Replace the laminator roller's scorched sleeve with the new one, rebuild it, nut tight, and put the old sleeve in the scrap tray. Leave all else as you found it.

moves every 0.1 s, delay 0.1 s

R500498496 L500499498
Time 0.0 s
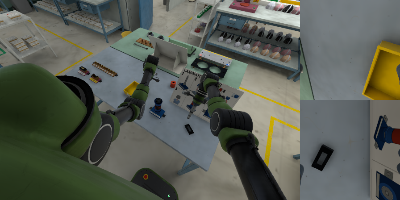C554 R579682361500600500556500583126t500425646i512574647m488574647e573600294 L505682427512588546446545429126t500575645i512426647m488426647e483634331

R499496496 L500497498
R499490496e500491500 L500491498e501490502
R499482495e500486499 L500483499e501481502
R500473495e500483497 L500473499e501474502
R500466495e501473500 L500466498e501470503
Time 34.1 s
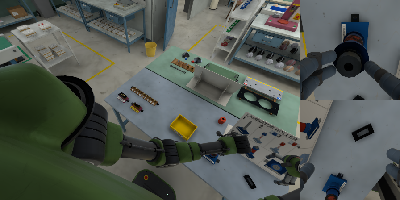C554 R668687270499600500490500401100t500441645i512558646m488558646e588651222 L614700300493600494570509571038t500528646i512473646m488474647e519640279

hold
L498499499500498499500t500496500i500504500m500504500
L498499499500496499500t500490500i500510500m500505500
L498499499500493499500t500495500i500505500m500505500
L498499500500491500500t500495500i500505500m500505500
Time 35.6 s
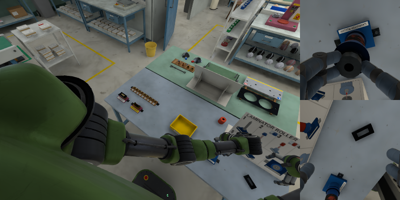C554 R668687270500600500490500401100t500441645i512558646m488558646e588651222 L613700300509599491436513575025t500522645i512480646m488480646e535625280

L498498498498420499500
L498498498498420499500
L499498498499420500500
L500498498499420500500
L500498498498420500500
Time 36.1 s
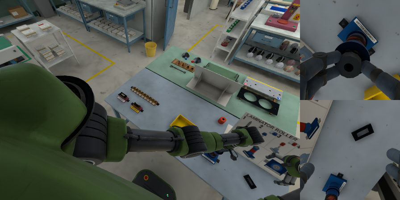C554 R668687270499600500490500401100t500441645i512558646m488558646e588651222 L613700300513599506407514466025t500522645i512480646m488480646e541617286

L501498498498420500500
L501498499497420500500
L501498500497420500500
L501498500496420499500
L501498500496420499500
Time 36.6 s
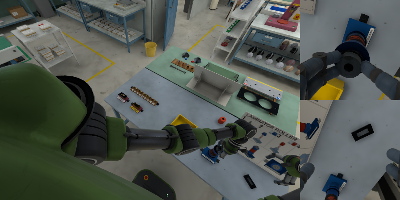C554 R668687270499600500490500401100t500441645i512558646m488558646e588651222 L613700300501599512488512402024t500522645i512480646m488480646e533626289

L500498501497420498500
L500498501498419498500
L500498501499419498500
L499498501500419498500
L499499501500420498500t500477490i500518493m500516494
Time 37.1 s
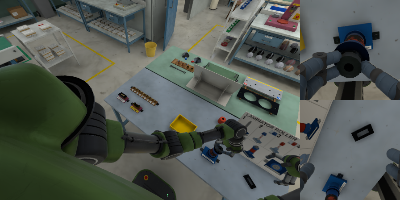C554 R668687270499600500490500401100t500441645i512558646m488558646e588651222 L613700300491599507576512436025t500522645i512480646m488480646e520638286

L499498501500424497500
L499498501500445497500
hold
L498498500501487498500
hold
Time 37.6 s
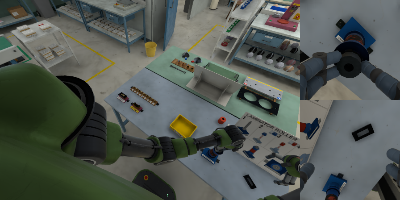C554 R668687270499600500490500401100t500441645i512558646m488558646e588651222 L614700300490600500600510500024t500522645i512480646m488480646e516642282

hold
hold
hold
L498498500500503500500t500488496i500510497m500509497
L498498500500509500500t500499500i500501500m500501500
L498498499500528500500t500501500i500499500m500498500
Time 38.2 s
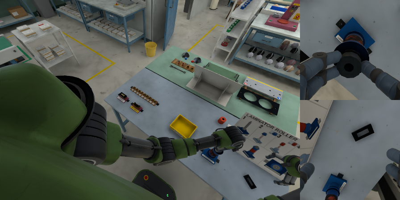C554 R668687270499600500490500401100t500441645i512558646m488558646e588651222 L613700300490600500600510498026t500523645i512480646m488480646e516642282

L498498499500548500500t500502500i500497500m500497500
L498499499500564500500t500503500i500496500m500496500
L498499499499571500500m500496500
L499499499499574499500t500501499
L499498499499574499500
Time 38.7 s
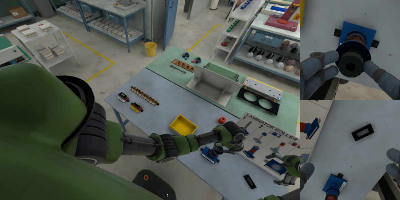C554 R668687270499600500490500401100t500441645i512558646m488558646e588651222 L613700300492599508568511427035t500527645i512476647m488475646e521637286

L499498498499574499500
L499498498500574500500
L498498498501574500500i500499500
L497498498502575500500t500500501i500498500m500499500
L497498498502575500500
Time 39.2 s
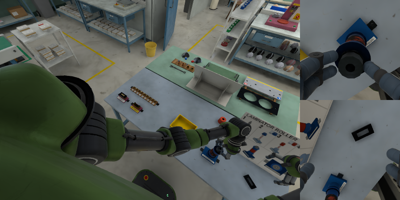C554 R668687270499600500490500401100t500441645i512558646m488558646e588651222 L613700300504599512472513405035t500527645i512475647m488475646e533626289

L497498499501574500500t500501501
L496498500501574500500m500499500
L496498500501574500500
L496498500500574500500
L496498500500571501500
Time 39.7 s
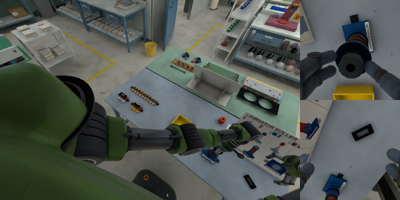C554 R668687270499600500490500401100t500441645i512558646m488558646e588651222 L613700300515599504404515475038t500528646i512473647m488473646e540618286

L496499499500552502500
hold
L497499499501512501500
hold
hold
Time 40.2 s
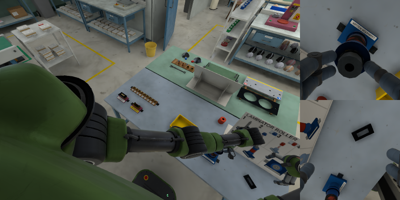C554 R668687270499600500490500401100t500441645i512558646m488558646e588651222 L613700300513599497403513520038t500528646i512473647m488473646e540618284

hold
hold
L497499500500498500500t500495500i500505500m500504500
L496498500500495500500
L496498500500493500500t500495500i500505500m500504500
L497498499500491499500t500499500i500505500m500504500
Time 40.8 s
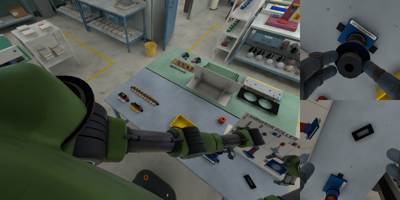C554 R668687270499600500490500401100t500441645i512558646m488558646e588651222 L613700300513599498402513516030t500524646i512478647m488477646e540619284

L497499499500487499500m500504501
L498499499500481499500t500499500i500501500m500501501
L498498499499465500500t500489497i500506498m500505498
L498498499499449500500t500481493i500512495m500512495
L498498499499437500500t500481492i500513495m500513495
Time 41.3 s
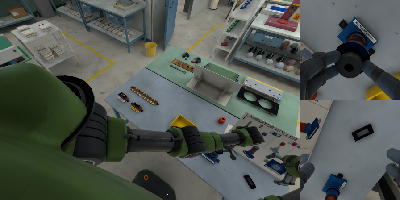C554 R668687270499600500490500401100t500441645i512558646m488558646e588651222 L613700300514599503403514481026t500522645i512480646m488479646e540618286

L499497499499432501500t500481492i500514495m500514495
L499496499499430501500t500482494m500513496
L499496500498429501500
L499496500497429501500
L499496500497429500500
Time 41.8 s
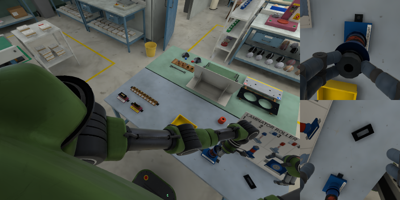C554 R668687270499600500490500401100t500441645i512558646m488558646e587651222 L613700299505599512459513410025t500522645i512480646m488479646e534624289

L498496501497429500500
L498497501497429499500t500483494i500512496m500512496
L498497500498428499500
L498497500499428498500t500484494i500511496m500510496
L497497500500428498500i500510497m500510497
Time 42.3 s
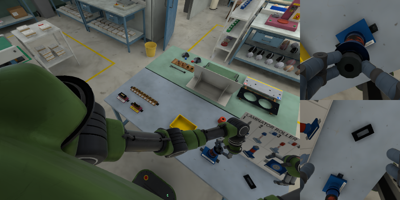C554 R668687270499600500490500401100t500441645i512558646m488558646e587651222 L613700300494599509553511416025t500522645i512481646m488480646e523635287

L497497500500429498500
L497497500500429499500
L498496500500433498500
L498496500500451498500
L498496499
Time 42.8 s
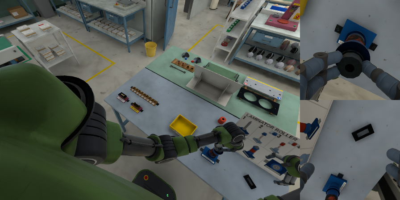C554 R668687270499600500490500401100t500441645i512558646m488558646e587651222 L613699300490599500599510491025t500523645i512481646m488480646e516642283

L498496500501488499500
L498497500501496500500
L499498500
hold
hold
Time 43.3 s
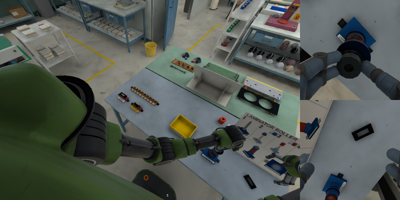C554 R668687270499600500490500401100t500441645i512558646m488558646e588651222 L613699300490600500600510502025t500522645i512480646m488479646e516642282

L499498500
hold
L499497500
hold
hold
hold
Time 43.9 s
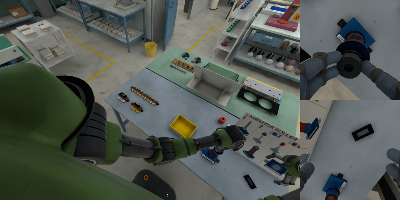C554 R668687270499600500490500401100t500441645i512558646m488558646e588651222 L613698300490600500600510502025t500522645i512480646m488479646e516642282

hold
R481500509500498500500 L498487500i500511497m500511496
R462502519500496499500 L496477503
R441504530500493499500 L486474516500499500500
R429504537500492499500 L475479531500498500500
R422505541500491500500 L462487549500497500500
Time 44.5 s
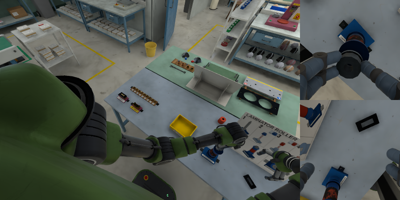C554 R653688278500600500496500400100t500441645i512558646m488558646e578654222 L610692304491600500600509503025t500522645i512480647m488479646e514643284

R420505542500490500500 L454494560500496500500
R419506541500490500500 L450498567500496500500
R422506540500490500500 L448501569500495500500
R430505535500492501500 L447501570500495500500
R443504529501493501500 L447501570500495500500
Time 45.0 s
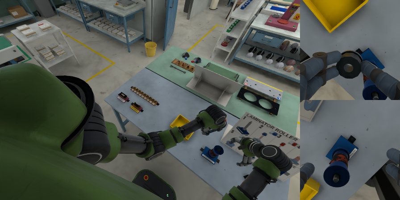C554 R623691295501600499509499400100t500441645i512558646m488558646e565657218 L592691329491600499599509509025t500522645i512480647m488479646e503648290

R462502518 L447501570500496501500
L447500570501496501500
R492500503 L447501570501496501500
L447501570500495500500
L447501570500495500500
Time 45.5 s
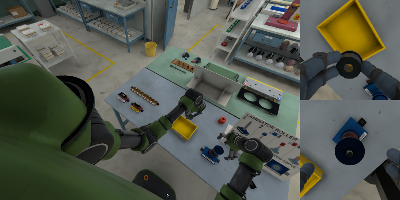C554 R614692299500600500513500401100t500441645i512558646m488558646e563657217 L569691361491600498598509515025t500522645i512480647m488479646e496648299

L448500568500495500500
R499499499 L454500560501496500500t500485495i500512496m500512496
L462500549501497500500
L476500531
L487498516
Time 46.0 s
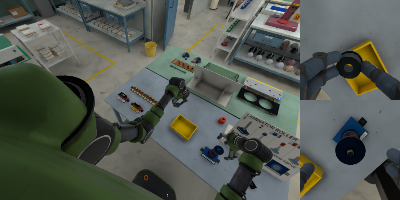C554 R614692299500600500513500401100t500441645i512558646m488558646e563657216 L554692381491600498598509520025t500522645i512480647m488479646e492646308

hold
hold
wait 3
L500499499
L500500498
hold
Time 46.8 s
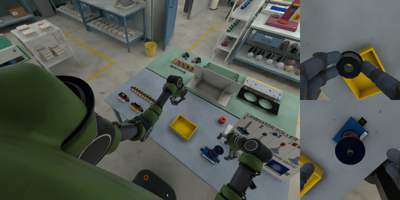C554 R614692299500600500513500401100t500441645i512558646m488558646e563657217 L554692382491600498598509520025t500522645i512480647m488479646e492645309

hold
hold
R500513499t500504500i500495500m500495500
R500526499500499500500t500512500i500487500m500487500
R500534499t500512500
